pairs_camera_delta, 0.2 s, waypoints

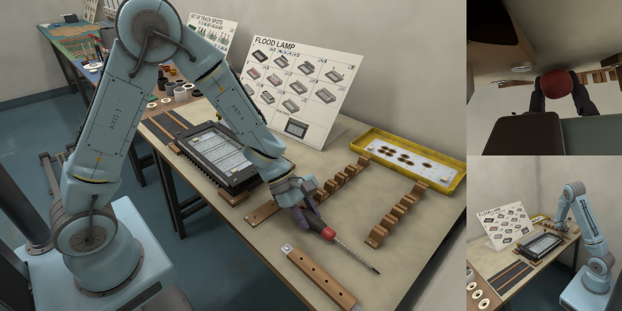R 164 153 584, 48 87 -1, 76 -41 51, 33. Base. Camera 499, -3 -79 -61

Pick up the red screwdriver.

position x=+0 y=-12 z=-9 grip=-33 | base forward=+0 left=+1 turn_left=+0.0
